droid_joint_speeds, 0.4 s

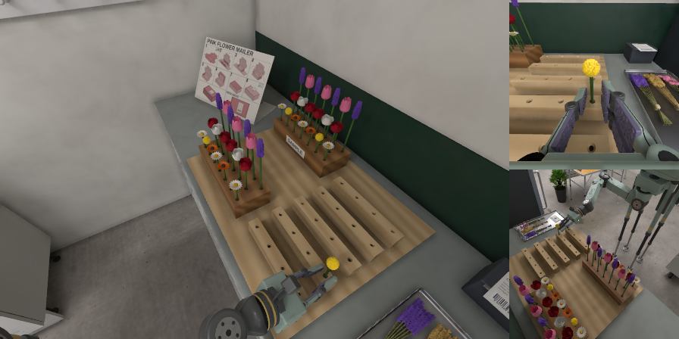R joints 79 101 -92 116 -146 36 74, 869 -157 102, 94 1 -33, 1 -100 0, 24. Torso joints 592. Base. Camera 669 -238 645, 31 60 -74, 88 -48 -2

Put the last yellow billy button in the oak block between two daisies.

[-0.10, -0.02, -0.03, -0.13, -0.01, -0.02, -0.02, 0.80, 0.000, 0.000, 0.000, 0.000]
